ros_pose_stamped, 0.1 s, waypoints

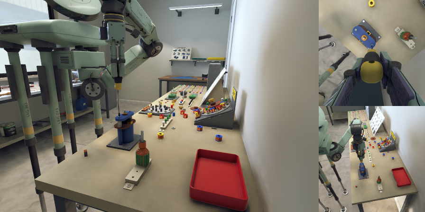R 495 -166 290, 0 0 -100, 75 -66 0, 31. Base. Camera 872 -671 331, -38 89 -26, 92 39 1
pose: {position: {x: 0.4954, y: -0.1660, z: 0.2897}, orientation: {x: -0.911, y: -0.413, z: 0.000, w: 0.001}}
gripper: {position: 0.0308}
base: {forward: 0.0000, left: 0.0000, turn_left: 0.000}

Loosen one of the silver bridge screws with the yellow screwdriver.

pose: {position: {x: 0.4960, y: -0.1663, z: 0.2906}, orientation: {x: -0.915, y: -0.404, z: -0.001, w: 0.000}}
gripper: {position: 0.0215}
base: {forward: -0.0004, left: 0.0000, turn_left: 0.000}
